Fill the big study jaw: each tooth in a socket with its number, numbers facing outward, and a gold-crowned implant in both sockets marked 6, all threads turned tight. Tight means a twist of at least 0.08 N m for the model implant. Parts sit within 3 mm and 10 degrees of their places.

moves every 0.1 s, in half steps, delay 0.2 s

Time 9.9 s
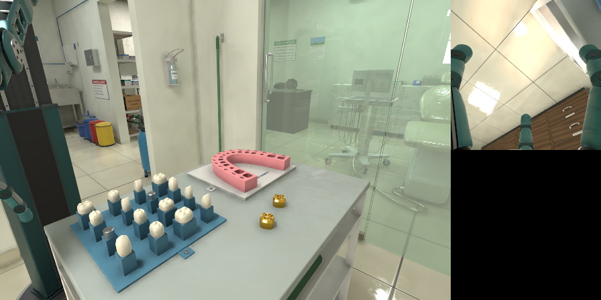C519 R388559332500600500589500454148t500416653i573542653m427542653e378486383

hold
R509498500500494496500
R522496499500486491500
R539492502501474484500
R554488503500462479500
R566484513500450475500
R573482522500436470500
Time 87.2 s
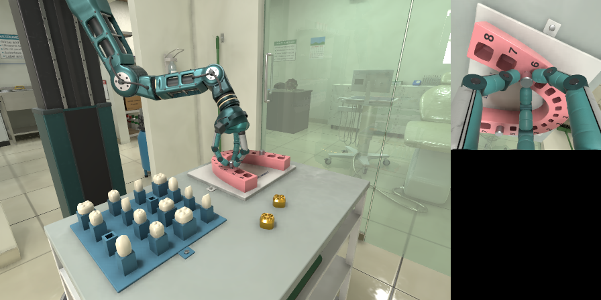C519 R504561413500600500424500564019t500482652i516509652m484509652e426505437

R502502499500492500500t500504501i501501500
R500502500500534500500t500505500m501500499
R498502501500574500500t500502499i496498498m504498498
R497502500501600502500t500506497i490494496m510494495
R497502500500612500500t500510494i485491493m515491492
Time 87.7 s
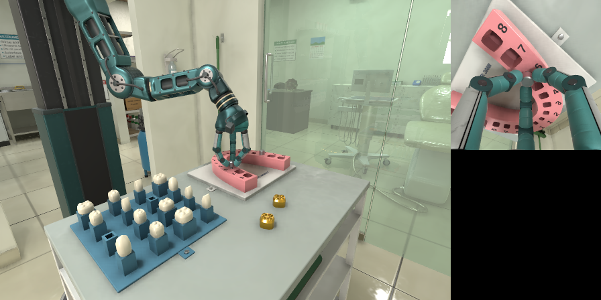C519 R504561413500600500428500570016t500485653i516509653m486508653e426505437

R500500500498616501500t500513493i484491492m517490491
R500500503498616501500m516491491
R500500503500618500500
R500500503501618502500
R500500503501612502500t500509496i489494495m511493494
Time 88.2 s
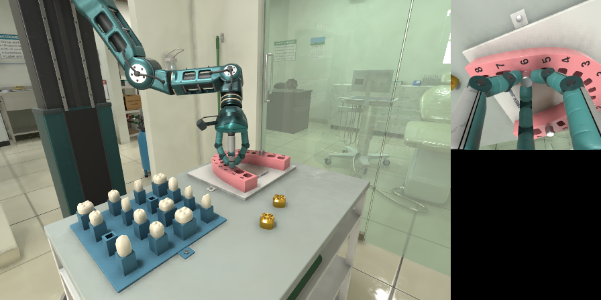C519 R503562412501600500539500592013t500486652i514508652m488507653e443497437

R500500503501588502500t500502499i497498499m503498499
R500500503501556502500t500499500i501500500m499500500
R500500503501514502500t500499500i501501500
R501500502502472499500t500498500i502501500m499501500
R501500502502428499500t500498499m498501499
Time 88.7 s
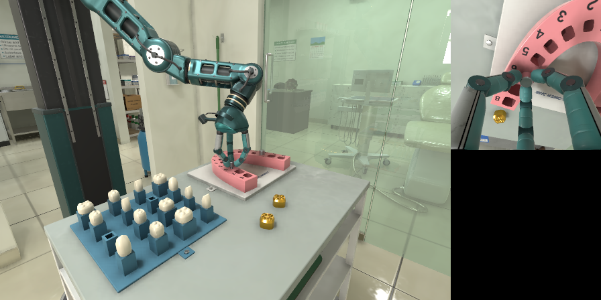C519 R503562412500600500581500559017t500484653i515509653m486508653e455487433

R501500502500398500500t500497499i503501499m497502499
R500500500499384498500i501501500m498501500
R499500498499382498500m498501500
R499500498500382500500
R499500498500384500500
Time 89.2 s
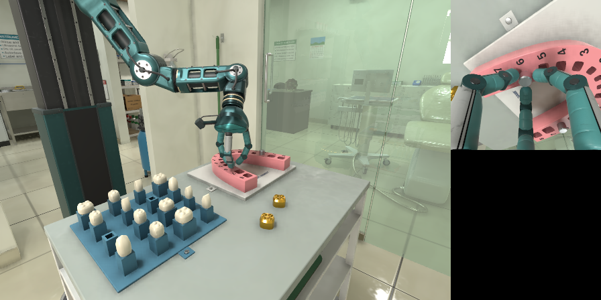C519 R503562413500600500503500600023t500480652i518510653m484509653e439499438

R499500498500386497500
R502500499500390497500t500502501i497498500m503499500
R502500499500412497500t500504501i495497500m504497500
R502500499500440497500t500505500i495497500
R502500499500482497500t500506500i499499500m505497500
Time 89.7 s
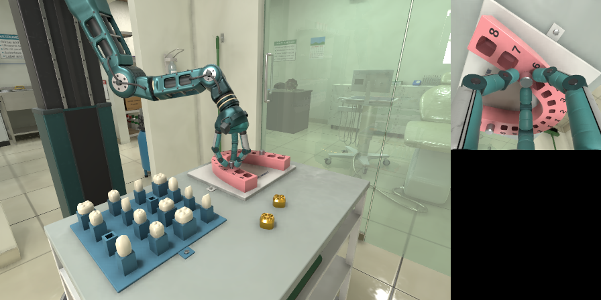C519 R503562413499600500418499557019t500482653i515509653m485509653e425505437

R500500500502522499500t500506500m500500499
R500500503501562502500t500502499i494497498m504498498
R500502503501592502500t500506496i488493494m510494495
R498502501500610500500t500511493i483490490m515492492
R500500500500618500500t500513493i482490489m515491491
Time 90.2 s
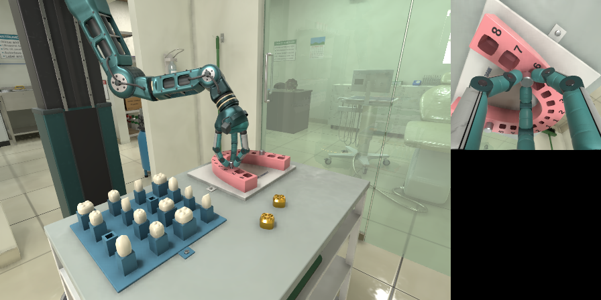C519 R504562413500600501438499578015t500485653i514508654m487508653e428504438

R501500502498618501500
R501500502498618501500t500512494i483490490
R501500502498620501500
R501498502501618502500t500510495i485492492m512493493
R501498502501598502500t500504498i494496497m505497497
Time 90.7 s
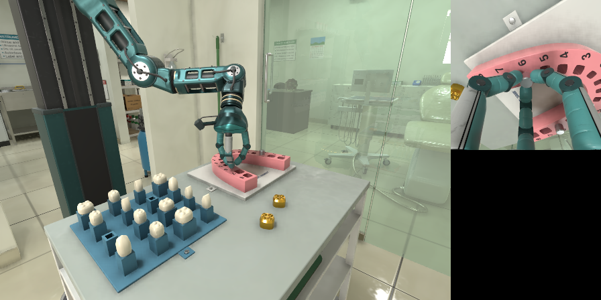C519 R503562412501600500542500591013t500486652i514508653m487507652e445495437

R501498502500572503500t500499500i501500500m499500500
R500498503500542503500t500499500
Rt500499500i501501500m499501500
Rt500499500i502501500m498501500
Rt500498500i503502500m497501500
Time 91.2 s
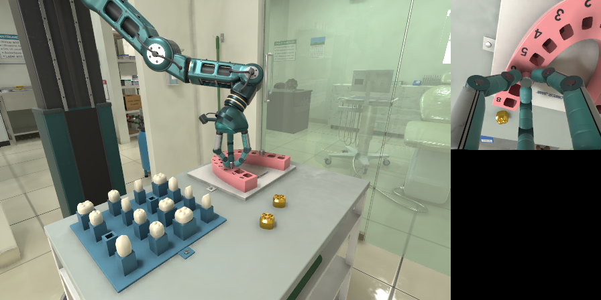C519 R503562413500600500584500554018t500483653i515509653m485508652e455487433

Rt500498499
Rm499500500
R500500497500490500500
R500500497500474500500i499500499
R500502500502442499500
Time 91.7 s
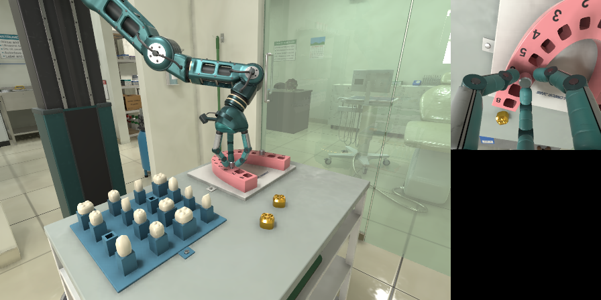C519 R503562412500600500582500557023t500481652i518511653m483510652e455487433

R501500502502406499500
R498500501500388500500
R498500501499384498500
R500500500499382498500
R500500500499382498500
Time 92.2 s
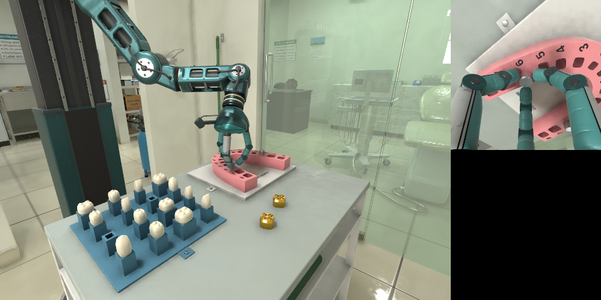C519 R504562413500600501513499599022t500481652i517510652m483510652e441498438

R499500498499384498500
R500500500502386499500
R500500500502404499500t500504500i496498500m504498500
R502500499500426497500
Rt500504500i496498500m504497500
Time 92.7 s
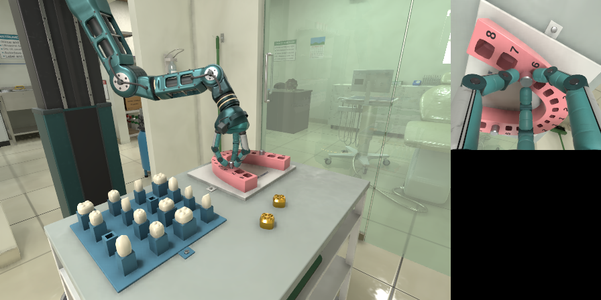C519 R503562413499600500417499555019t500483652i516509652m485509653e426505437

R503500500500506497500t500504501i500500499m502499500
R500502500502548499500t500502500i500500499m500500499
R498502501501584502500t500505497i490494495m510494495
R498502501501604502500t500511493i482489490m517490490
R500500500498614501500t500517490i478487486m522488486
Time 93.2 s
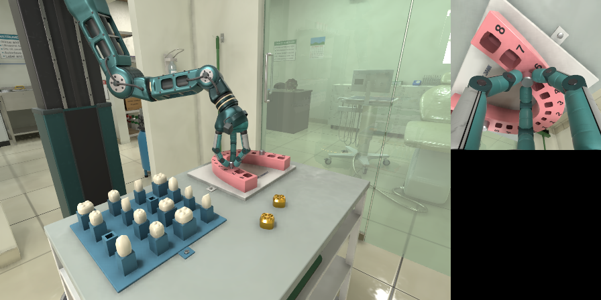C519 R504562413500600501432499574015t500485653i515509652m487508652e427505437

R500500500498618501500i479488487
R500500500500618500500m520489487
R501498502500618500500i480488488
R501498502501618502500
R501498502501604502500t500509496i488493494m511493494
